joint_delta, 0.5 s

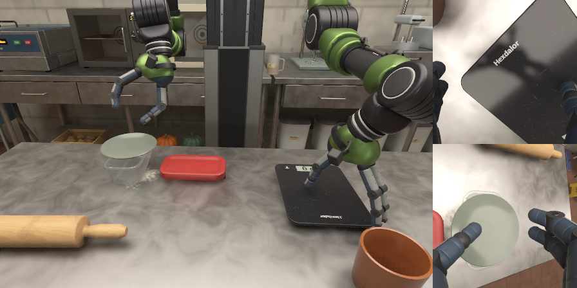R joints -5 -14 128 8 -92 81, 454 -241 175, 45 -48 -76, 1 -84 54, 53, tips 0 -36 145, 12 35 147, -12 35 147. L joints 5 29 57 25 -113 38, 598 221 50, 9 -1 -100, -76 -65 -7, 126, tips 0 75 145, 12 -74 147, -12 -74 147. Torso joints 813. Camera 1020 -4 387, -88 -5 -46, -6 100 0

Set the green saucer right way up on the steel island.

R278522396326432619501t500500500i500500500m500500500 L500500499500500500500
